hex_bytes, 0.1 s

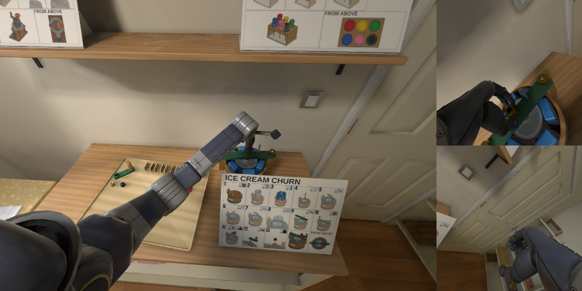R 471 319 114, 39 91 16, 52 -36 77, 41, tips 15 19 125, 21 75 126, 4 74 125, -12 74 122, -27 77 110. L 129 535 535, 2 100 0, -27 0 -96, 25, tips 16 -25 124, 24 -64 126, 6 -66 125, -10 -43 56, -22 -41 51. Base. Camera 1597, 0 69 72, 100 0 0

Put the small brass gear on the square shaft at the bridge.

80080080080080080092E800800800800800800800800800800800800800800800800800800800800800E48800800800800800800800800800800800800800800800800800800
